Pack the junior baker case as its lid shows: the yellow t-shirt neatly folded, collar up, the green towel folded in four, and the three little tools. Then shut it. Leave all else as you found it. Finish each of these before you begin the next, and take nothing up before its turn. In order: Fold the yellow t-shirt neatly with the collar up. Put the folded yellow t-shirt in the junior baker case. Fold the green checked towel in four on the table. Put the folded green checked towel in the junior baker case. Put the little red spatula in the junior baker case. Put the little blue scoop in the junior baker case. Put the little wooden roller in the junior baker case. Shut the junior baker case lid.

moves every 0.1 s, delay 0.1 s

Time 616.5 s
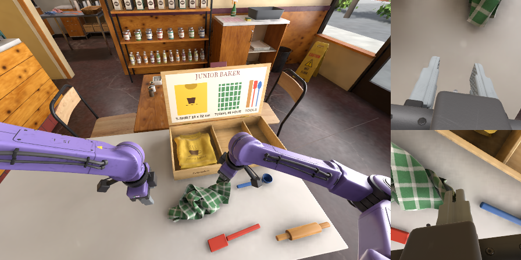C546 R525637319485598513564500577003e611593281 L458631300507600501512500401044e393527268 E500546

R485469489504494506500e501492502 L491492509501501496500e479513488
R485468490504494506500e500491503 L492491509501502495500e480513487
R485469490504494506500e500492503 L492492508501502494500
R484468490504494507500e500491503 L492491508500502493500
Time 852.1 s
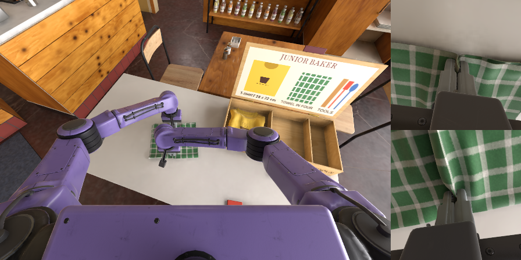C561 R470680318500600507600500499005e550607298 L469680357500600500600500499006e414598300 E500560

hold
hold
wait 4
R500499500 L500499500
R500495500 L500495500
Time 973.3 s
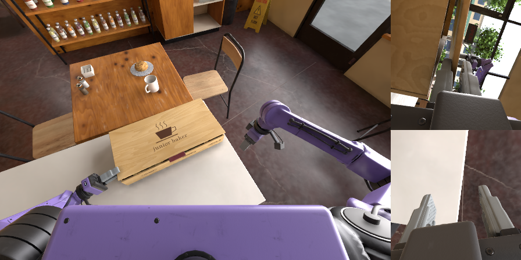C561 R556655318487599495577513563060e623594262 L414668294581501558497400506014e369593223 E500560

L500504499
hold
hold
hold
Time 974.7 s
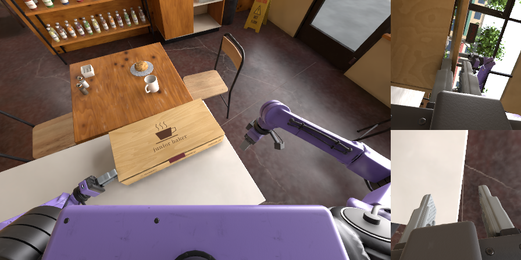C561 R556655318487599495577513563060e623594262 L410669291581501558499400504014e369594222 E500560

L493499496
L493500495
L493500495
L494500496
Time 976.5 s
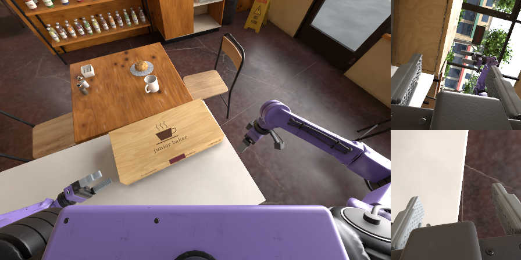C561 R556655318487599495577513563094e623594262 L401665285580509559506400508094e365580229 E500560

L493489491497501505500
L486482487496500508500
L479477483495500511500
L475474481494500513500
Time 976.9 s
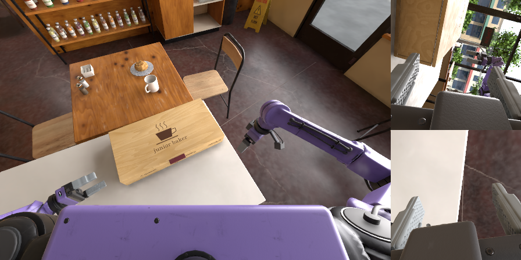C561 R556654318487599495577513563094e623594262 L397659281579520558515402513094e367572217 E500560

L476474481494501514500
L478476482494500513500
L481479485495500511500
L484483487496500508500
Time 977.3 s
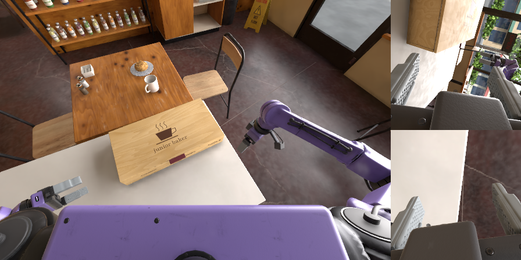C561 R556654318487599495577513563094e623594262 L389651274574537556531407520094e372560204 E500560

L489488491497501506500
L494493495
hold
hold
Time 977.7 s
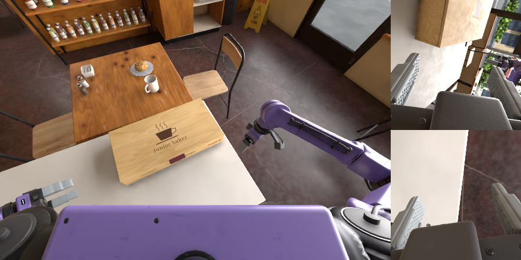C561 R556654318487599495577513563094e623594263 L386648272573543554536410523094e374556202 E500560

hold
hold
hold
hold
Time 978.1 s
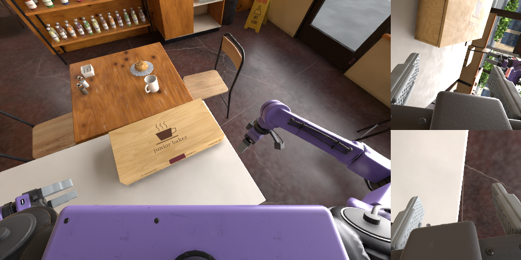C561 R556654318487599495577513563094e623594262 L386648272573542554536410522094e374556202 E500560

hold
hold
hold
hold
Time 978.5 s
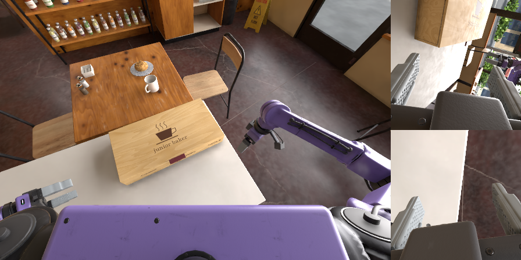C561 R556654318487599495577513563094e623594262 L386648272573542554536410522094e374556202 E500560

done
